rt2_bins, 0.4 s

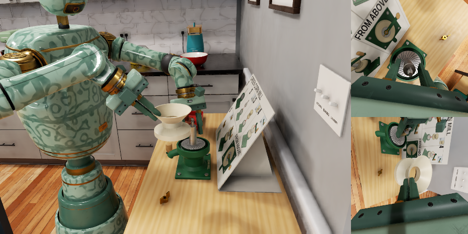R 482 -232 281, 59 34 -73, 63 37 68, 4. L 529 -38 139, 21 -27 -94, -82 -58 -1, 45. Base. Camera 770 -879 567, -31 87 -39, 95 31 -5

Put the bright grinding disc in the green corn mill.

0 128 128 128 128 128 128 255 127 130 142 127 129 128 135 128 128 128
